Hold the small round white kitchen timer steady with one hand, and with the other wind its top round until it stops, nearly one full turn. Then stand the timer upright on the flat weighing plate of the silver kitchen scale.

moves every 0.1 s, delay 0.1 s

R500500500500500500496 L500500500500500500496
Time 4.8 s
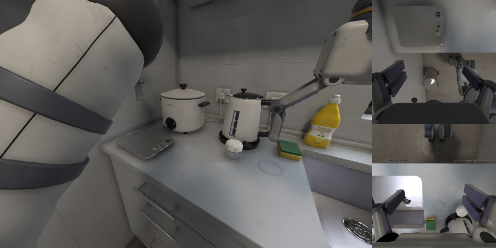C522 R546523291500600500417500556120e572490234 L451516349500600500582500443120e478487294

R499501501500502502500 L503502500499500501500
R498503502501504505493 L508506501497501502493
R496506505502508510500 L518511501493502503500
R493509508503513515497 L527517502490502504492
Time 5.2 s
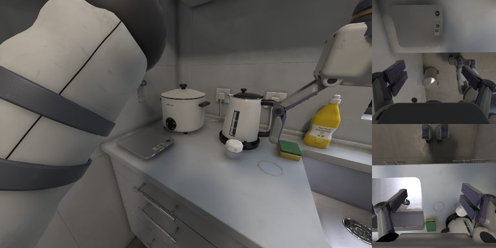C522 R546524292496600501420496559113e573491234 L453518350498600498582500443113e479487294

R490512512503517520500 L535521503488502505500
R489514514504520524497 L541524504486502504497e501510510
R487516516504522528500e533529492 L545525504487502501500e492502509
R486517517504523530497e535536491 L547524504489502498497e486500510
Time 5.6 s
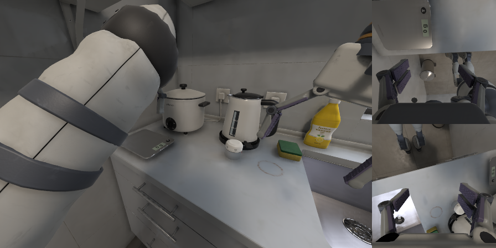C522 R542529296470595510441473576107e581496232 L467527351491598480580495441107e482493298

R486517519503524532500 L549523504492502496500e487504513
R487517520503525534500 L551521504495501493500e492509514
R486518521502526536500 L553519504498500490500e499512511
R486519522502528537500 L555519504501500488500
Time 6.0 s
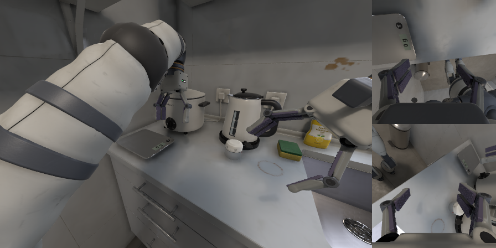C522 R536536304439573530485453587104e593510227 L487535352496595470578485440103e478495303

R487518522501528537500 L556517505505501488500
R488518521501528537497 L556516505509501488497
R489517520501528535500 L556514504513501489500
R489517519501528533500 L555514504515502491500
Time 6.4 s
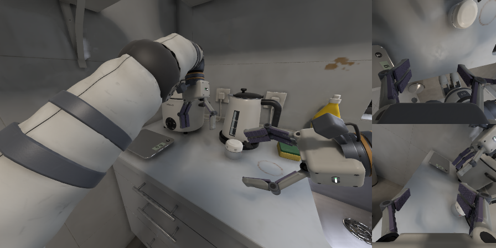C522 R531543313428538557542458581104e602525221 L509542353509597477575478437103e482499304

R489515517501526531500 L552513503517503494500
R490513515501524529500e491483514 L549512504517504496500
R493512512500522525500e488489521 L545510503517505498500
R496512510500520520500 L539510503516505500500
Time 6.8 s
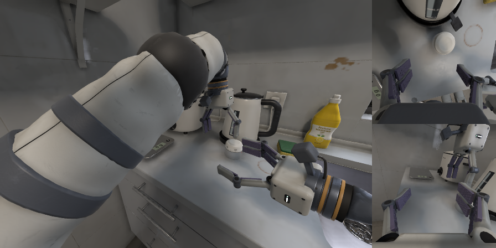C522 R526549320442510581579484559101e602525222 L529548354515599497570487430100e491499296

R497509508500515514500 L530508502513504501500
R498507505500510509500 L521506501509502501500
R499503503500506505500 L511501502505501500500
L505500501
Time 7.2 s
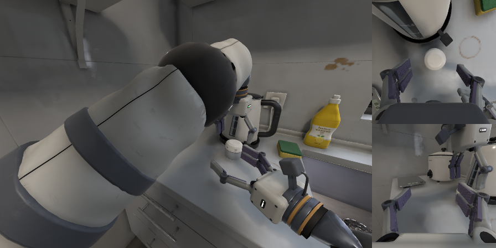C522 R526552323457501590590499543101e598526229 L540551354514598511567499426100e498502290

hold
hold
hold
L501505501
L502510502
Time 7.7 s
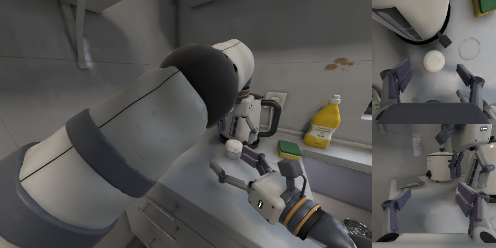C522 R525552323458500591591500542101e597527230 L541551355514598512567500426100e498503290

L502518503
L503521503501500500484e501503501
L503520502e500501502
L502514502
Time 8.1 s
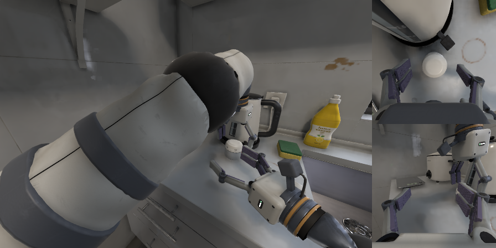C522 R525552323458500591591500542101e597526230 L542558356514598513567500425100e499504291

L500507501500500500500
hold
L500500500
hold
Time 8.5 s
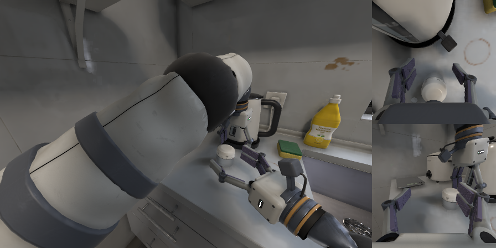C522 R525552323458500591591500542101e597526230 L542561356514598513567500425084e499505291

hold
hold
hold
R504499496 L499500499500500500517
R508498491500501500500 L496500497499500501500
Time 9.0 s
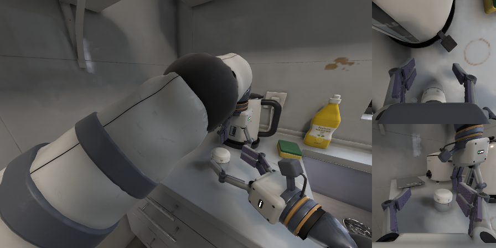C522 R525552323458500591591500542101e597526230 L542561356514598513567500425084e499505291

R513497486500503500500 L491499492498500502500e496490496
R515497483500503500500 L486500487497500504500e493485494
R516497483500503500500 L480500482495500505500e491481492
R514497484500503500500 L477500479494500506500e490480492
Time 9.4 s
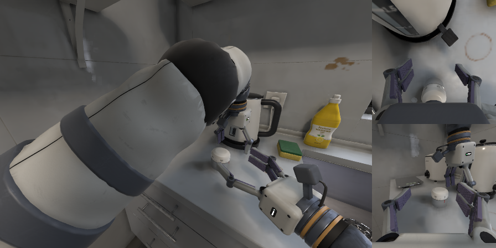C522 R530551318461500592592500539101e600525225 L539561353512599511567500425102e497501289

R511497489 L475500478494500506500e488479492
R506499494 L476500479494500506483e486481494
R503500497500501500500 L479500482495500506500e487485497
L485499487496500505500e489489499
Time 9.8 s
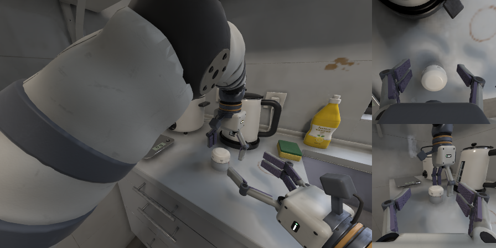C522 R534550313463500593593500537101e603524219 L529561345504600503567500425101e493493286

L491500493e494495501
L497500497
hold
hold
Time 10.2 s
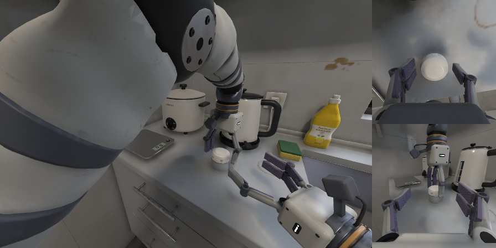C522 R534550312464500593593500536101e603524218 L525561341500600500567500425084e490490285

hold
hold
hold
L500500500500500500471
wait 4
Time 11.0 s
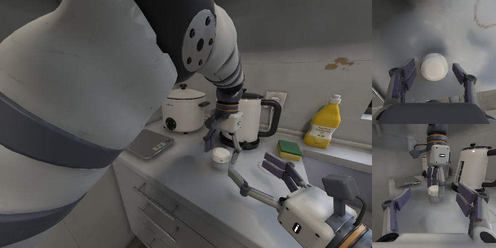C522 R534550312464500593593500536101e603524218 L525561341500600500567500425080e490490286

hold
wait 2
L499497501
L498490503
R499500503 L495480508
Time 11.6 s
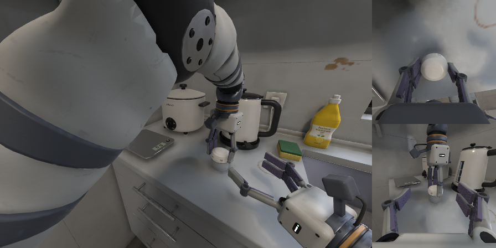C522 R534550312464500593593500536101e603524218 L525560342500600500567500425061e490490286

R497500508500499500500 L491470514
R492500519 L487463520
R486500531500498500500 L484460524
R482500541500498500496 L485465523
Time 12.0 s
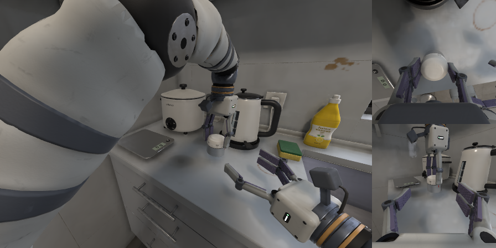C522 R532550318463500593593500537101e601524222 L521548348500600500567500425061e486489289

R480500548500498500500 L488474518
R479500550500498500490 L493485511
R478499551500498500500e472509538
R478500549500499500484e470512534 L499498501
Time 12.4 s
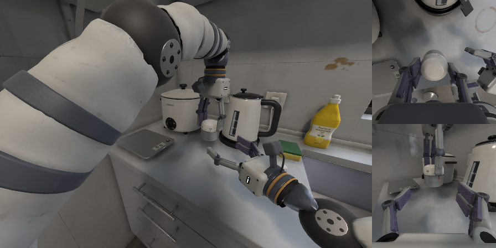C522 R525550337460500592592500540100e593525237 L517539354500600500567500425061e483492297

R479500545e470511531
R483500536
R488499525
R494500514500500500497
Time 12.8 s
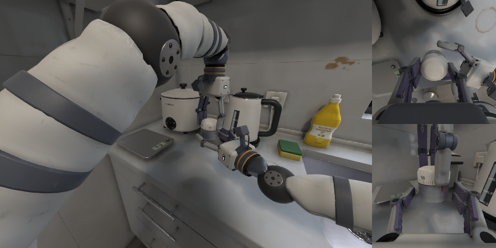C522 R517550354459500591591500541085e581529249 L517538354500600500567500425061e482492297

R497500506
hold
R500500500
hold
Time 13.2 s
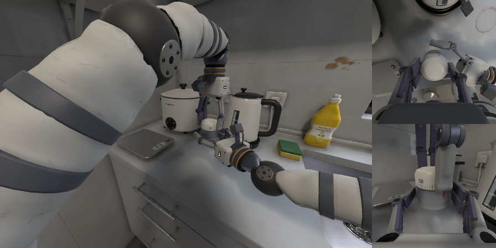C522 R516550356459500591591500541082e578531252 L517538354500600500567500425061e482492297

R500500500500501500470
hold
R500500500500500500500
hold
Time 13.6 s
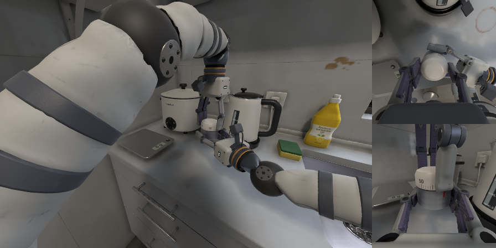C522 R516550356459500591591500541060e578530252 L517538354500600500567500425061e482492297

L500500500500502500500
R500500500 L500500500500511500500
L500499500500524500500
L500499500500540500500
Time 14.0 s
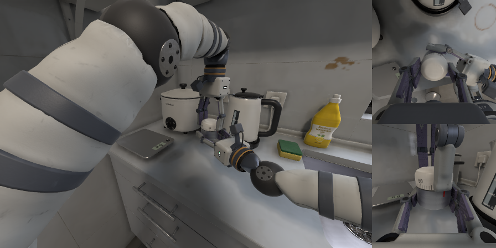C522 R516550356460500592592500540060e578530252 L517538354500600500560500420061e482492297

L500499500500550500500
L500500500500543500500
L500500500500529500500
L500500500499522500500
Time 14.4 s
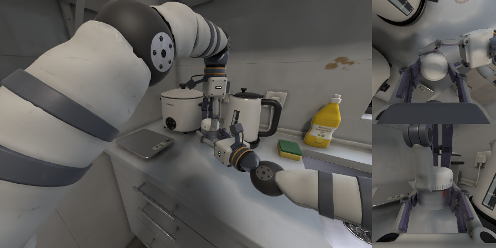C522 R516550356460500592592500540060e578530252 L517538354500600500506500400061e480492298

L500499500499520500500
L499499500500520500500
L499499499500520500500
L500500499500520500500
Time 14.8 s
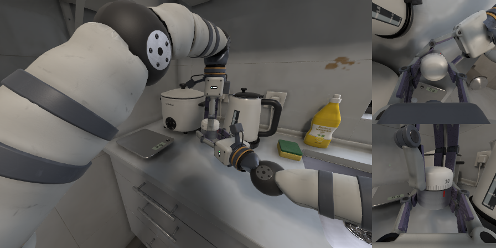C522 R516550356460500591591500540060e578530252 L517538354500600500479500402061e480492299

L500500500499520500500
L500500500499520500500
L499499500499519500500
L499499499500520500500e500497499
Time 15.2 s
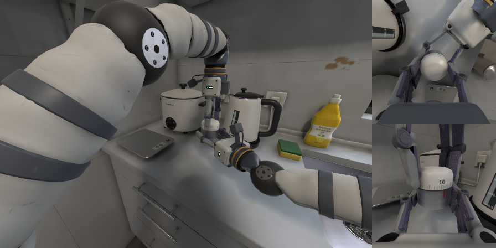C522 R516550356460500592592500540060e578530252 L517538354500600500453500412061e479492299

L500499500500522500500
L500500499499535500500
L500501500499549500500
L499500500499557500500
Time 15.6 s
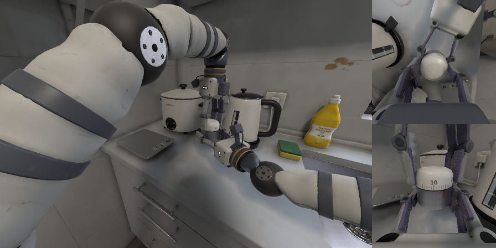C522 R516550356460500591591500540060e578530252 L517539354500600500422500437061e478491300

L499499500499557500500
L499499500499548500500
L499500500500535500510
L500500499500520500500
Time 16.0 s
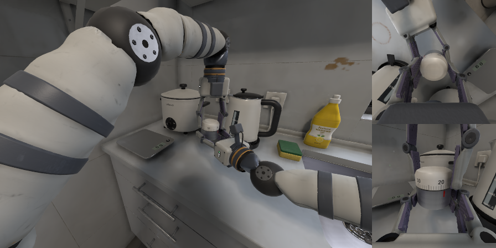C522 R516550356460500591591501540060e578530252 L517538354500600500400500503061e476492302

L500500499
hold
hold
hold
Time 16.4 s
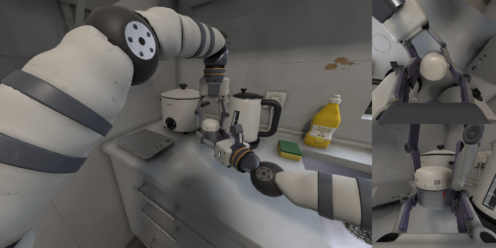C522 R516550356459500591591500541060e578531252 L517538354500600500401500514071e475492302

L500500500500498500500
L500500500500489500500
L500500500500478500500
L500500500500463501500
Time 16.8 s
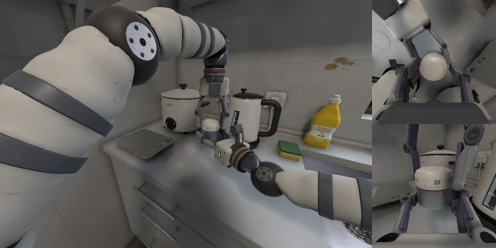C522 R516550356459500591591500541060e578531252 L517539354500600500400500505071e475492302

L500500500500451500500
L500500500501444500500
L500500500501443500500
L500500499500443500500
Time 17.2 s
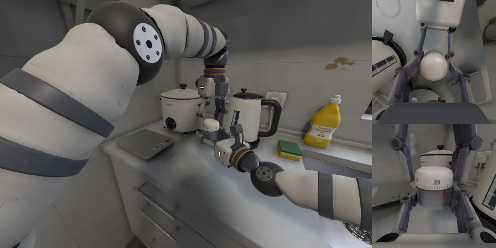C522 R516550356459500591591500541060e578531252 L517538354500600500418500442071e477491301

L500500500500443500500
L500500500500444500500
L500500500500443500500
L500500500500443500500
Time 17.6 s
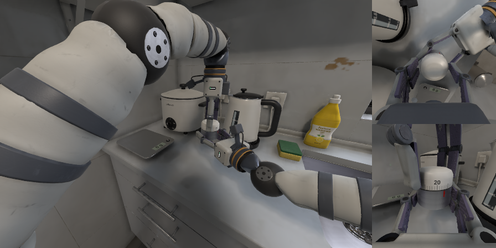C522 R516550356459500591591500541060e578531252 L517539354500600500483500401071e479491299

L500500500500443500500e509503495
L500500500500443500500
L500500500500444500500
L500500500500444500500
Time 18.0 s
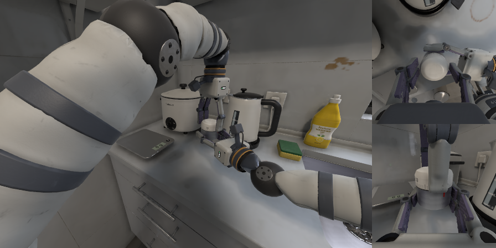C522 R516550356459500591591500541060e578531252 L517538354500600500558500419071e482492297

L500500500500444500500
L500500500500443500500
L500500500500443500500
L500500500500444500500
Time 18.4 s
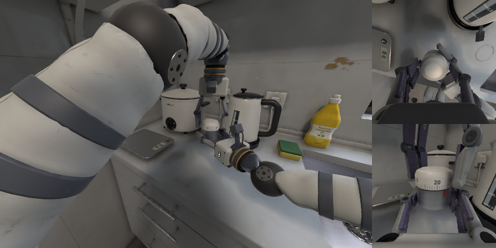C522 R516550356459500591591500541060e578531252 L517538354500600500599500483071e484493296

L500500500500446500500
L500500500500455500500
L500500499500466500500
L500500500500482500500
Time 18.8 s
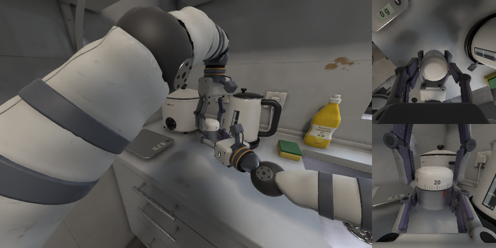C522 R516550356459500591591500541060e578531252 L517538354500600500587500549071e486494296

L500500500501493500500
hold
L500500500500500500485
hold
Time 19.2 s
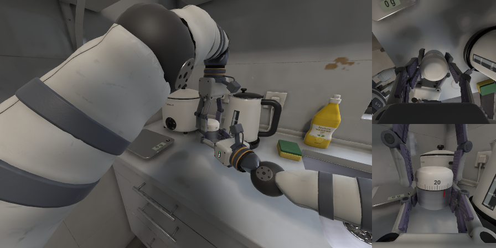C522 R516550356459500591591500541060e578531252 L517538354500600500581500559071e487494295

L500500500
hold
hold
hold
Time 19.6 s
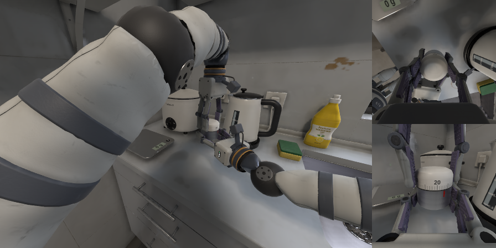C522 R516550356459500591591500541060e578531252 L517538354500600500581500559061e486494295

L500500500500502500500
L500500500500512500494
L500500500500524500500
L500500500500540500500
L500500500500549500500
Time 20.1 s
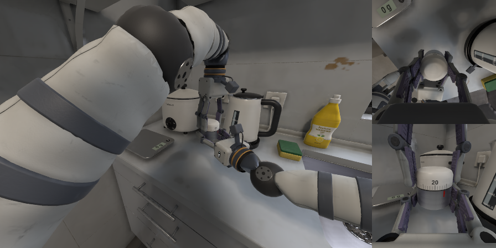C522 R516550356460500592592500540060e578530252 L517539354500600500589500546060e486494295

L500499500500543500500
L499500500500530500500e500499500
L500500500500522500500
L500500499500520500500
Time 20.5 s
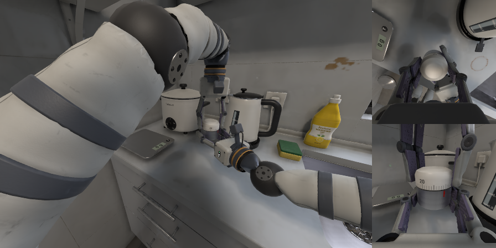C522 R516550356460500591591500540060e578530252 L517538354500600500600500492060e485493296

L500500499500520500500
L500500500500523500500
L500500500499535500500
L499500500499546500500
